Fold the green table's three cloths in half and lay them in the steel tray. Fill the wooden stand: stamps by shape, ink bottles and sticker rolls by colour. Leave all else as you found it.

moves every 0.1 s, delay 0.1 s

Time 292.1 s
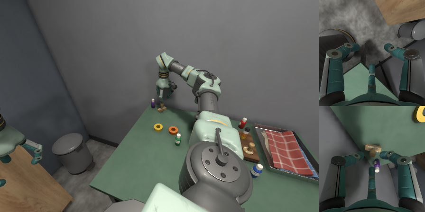C535 R508608426502600508402503479044t500470647i526515647m474515646e548558364 L395591299480598496412483544066t500541646i536479647m464479646e397536231 E440534

R499517500
R500520499
R500521499
R500519498500500500500
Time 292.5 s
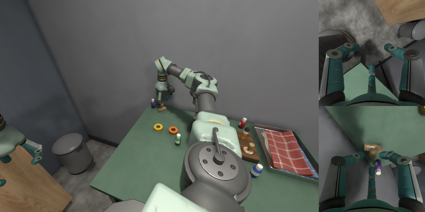C535 R507615427501600509402503482044t500470647i526515647m474515646e547561364 L395591299480598496412483544066t500541646i536479647m464479646e397536231 E440534

R500515498
R500511498
hold
hold
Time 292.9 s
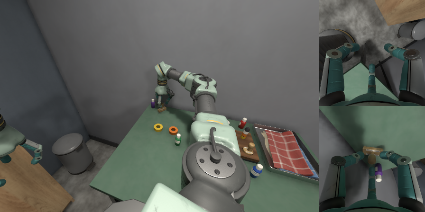C535 R507621427501600509402503482044t500470647i526515647m474515646e547562364 L395591299480598496412483544066t500541646i536479647m464479646e397536231 E440534

hold
hold
R501499498t500509500i492495500m507496500
Rt500513500i489494500m510494500
Rt500513499i489493499m510494500
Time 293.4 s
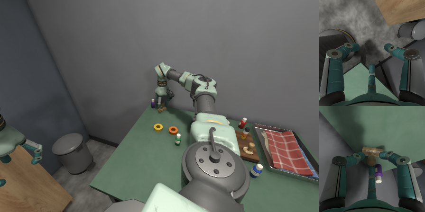C535 R507622427501600509402503482031t500478647i521512647m479512647e547562364 L395591299480598496412483544066t500541646i536479647m464479646e397536231 E440534

Rt500506499i494497499m504497500
Rt500503500i496498500m504497500
Rt500502499i497499499m503498499
Rt500505498i493496497m507496497
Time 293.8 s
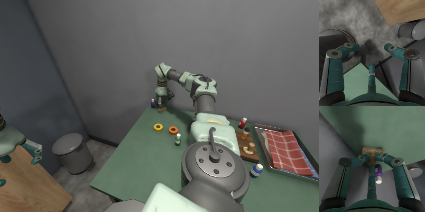C535 R507622427501600509402503482018t500484647i515508647m484509647e547562364 L395591299480598496412483544066t500541646i536479647m464479646e397536231 E440534

Rt500507496i492495495m509495495
Rt500507497i492495495m509495495
hold
hold
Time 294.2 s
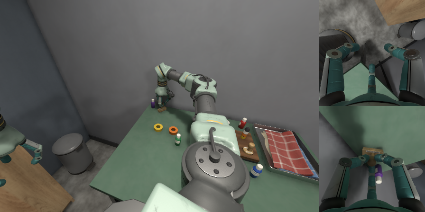C535 R507622427501600509402503482016t500485646i514508646m485509646e547562364 L395591299480598496412483544066t500541646i536479647m464479646e397536231 E440534

R501494499
R501489498
R501482497500499501500
R502476494
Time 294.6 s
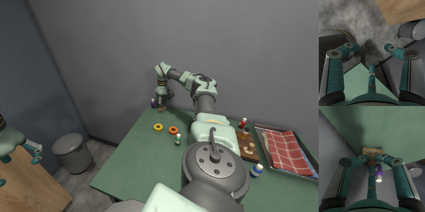C535 R507619427501600509402503482016t500485646i514508646m485509646e548562364 L395591299480598496412483544066t500541646i536479647m464479646e397536231 E440534

R505473490500501501500
R509472484500505501500
R515472473500509501500
R520472462500511500500
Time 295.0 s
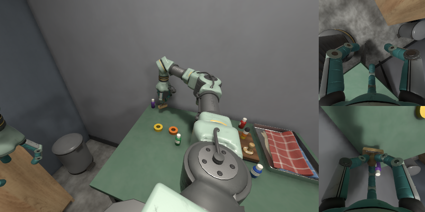C535 R509611423500600509401501486016t500485646i514508646m485509646e553560362 L395591299480598496412483544066t500541646i536479647m464479646e397536231 E440534

R526476455500512500500
R529482452500513500500
R531490453499515500500t500508496i491495495m510494494
R532495455499518500500t500509496i489494495m511493494
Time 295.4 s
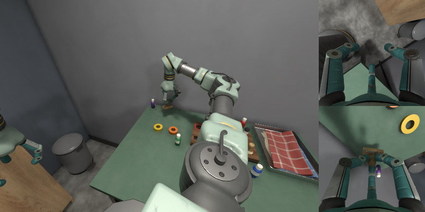C535 R518605408501600509400501501016t500485646i514507646m485509646e568559356 L395591299480598496412483544066t500541646i536479647m464479646e397536231 E440534

R533498456499519500500t500510495i489494494m512493493e537506476 Le502501504
R535499457499520500500m512493494e537508475
R536499457499520500500t500508496i490495495m510494495e536509472
R537499458499520500500t500506497i493496496m508495496e534509471
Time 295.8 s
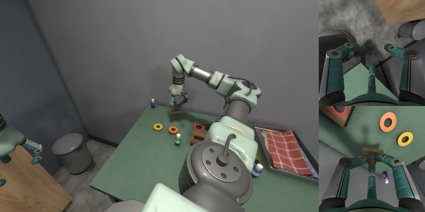C535 R529604394503600508403501524016t500485646i513508646m485509646e582561346 L395591299480598496412483544066t500541646i536479647m464479646e397536231 E440534

R537499458500519500500e535507468
R536500458500519500500e534504466
R535501457499519500500i493496497e532500465
R534501458499520500500
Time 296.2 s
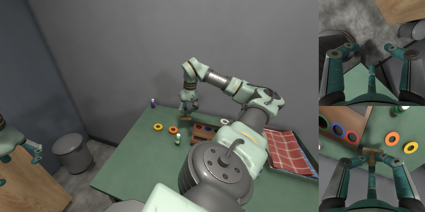C534 R541605380505600507411501545016t500485646i514508646m485509646e594563335 L395591299480598496412483544066t500541646i536479647m464479646e396536231 E440534

R531501457499519500500
R528502457500518500500
R524506456500514500500
R519511457500510500500
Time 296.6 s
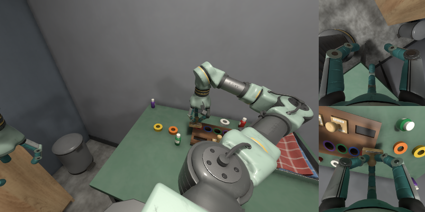C534 R551606366506600506422501562016t500485646i514508646m485509646e603565322 L395591299480598496412483544066t500541646i536479647m464479646e396536232 E440534

R513515466499507500500
R508516477
R504515489500503500500
R502513495500501500500
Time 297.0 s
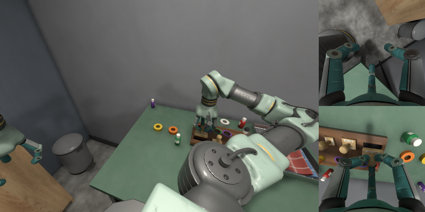C534 R554612357506600505426501567016t500485646i514508646m485509646e606569314 L395591300480598496412483544066t500541646i536479647m464479646e396536232 E440534

hold
hold
hold
R500499498
hold
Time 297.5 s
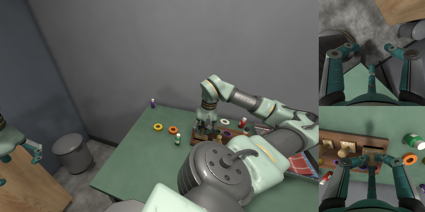C534 R555614357507600505426501567016t500485646i514508646m485509646e607570314 L395591299480598496412483544066t500541646i536479647m464479646e397536232 E440534

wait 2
R500498498500501500500e499504502
R499499497500502500500
R499501497
R499503498
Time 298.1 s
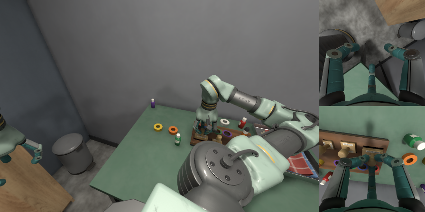C534 R554614356507600505427501568016t500485646i514508646m485509646e606571314 L395591299480598496412483544066t500541646i536479647m464479646e396536232 E440534

R500502499
hold
hold
hold
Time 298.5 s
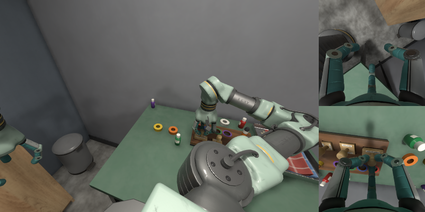C534 R554615356507600505427502569016t500485646i514508646m485509646e606571314 L395591299480598496412483544066t500541646i536479647m464479646e397536232 E440534

R500500499
R500502499
R501504499
R501504498
R501504498
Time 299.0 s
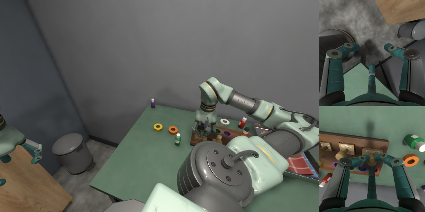C534 R554617356507600505427502569016t500485646i514508646m485509646e606572313 L395591299480598496412483544066t500541646i536479647m464479646e397536232 E440534

R500504498
hold
hold
hold
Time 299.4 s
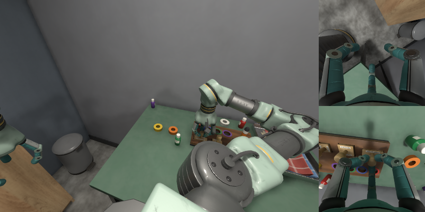C534 R554618356507600505427502569016t500485646i514508646m485509646e606573313 L395591299480598496412483544066t500541646i536479647m464479646e397536232 E440534

hold
Rt500503498i496498498m504497498
Rt500500501i499500500m501500500
Rt500499500i501501500m499501500
Rt500497500i503501500m498501500
Rt500496500i504502500m497502500
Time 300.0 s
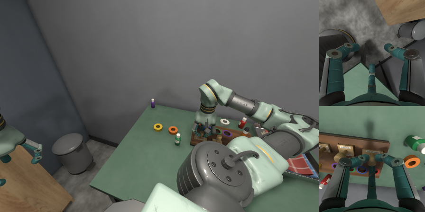C534 R554618356507600505427501569019t500484647i515508646m484509646e606573313 L395591299480598496412483544066t500541646i536479647m464479646e397536232 E440534

Rt500491500i507504500m493504500
Rt500491500i507505500
Ri506504500
hold
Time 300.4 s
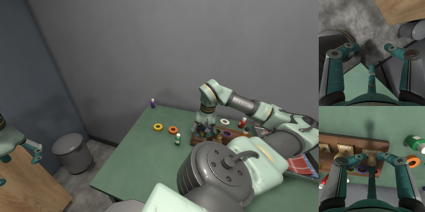C534 R554618356507600505427501569033t500475646i521512646m478513646e606573313 L395591299480598496412483544066t500541646i536479647m464479646e397536232 E440534

hold
hold
Rm499500500
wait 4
R500495499
R500492499
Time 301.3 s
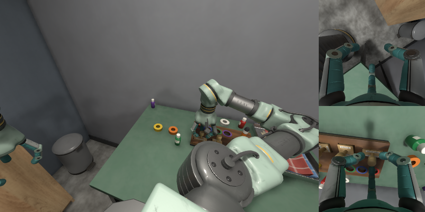C534 R554618356507600505427501569039t500473646i524514646m476514646e606573313 L395591299480598496412483544066t500541646i536479647m464479646e397536232 E440534

R501487499
R501483499
R501480499
R500479499
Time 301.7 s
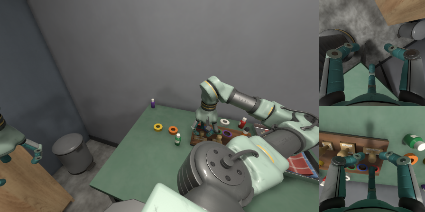C534 R554614356507600505427501569039t500473646i524514646m476514646e606571314 L395591299480598496412483544066t500541646i536479647m464479646e397536232 E440534

R499482500500497500500
R497485502501494500500
R493487507501491500500
R488488513501490500500
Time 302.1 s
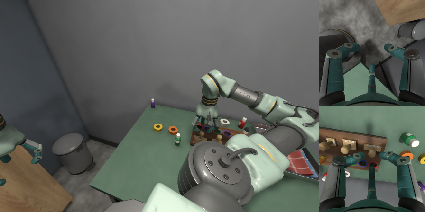C534 R553608358506600506424501565039t500473646i524514646m476514646e606567316 L395591299480598496412483544066t500541646i536479647m464479646e397536232 E440534

R482488520501489499500
R477489526501488499500
R472489531501487500500e476493538
R469490535501487500500e473494540
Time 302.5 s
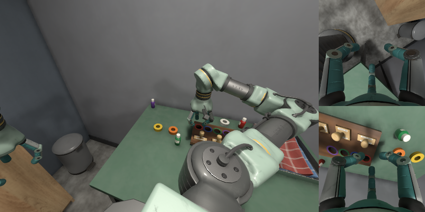C534 R548605364506600507417501555039t500473646i524514646m476514646e602564322 L395591299480598496412483544066t500541646i536479647m464479646e397536232 E440534

R466491539501488500500e470494541
R464493541502488500500e466493541
R463493542502488500500e464494540
R464494542502488500500
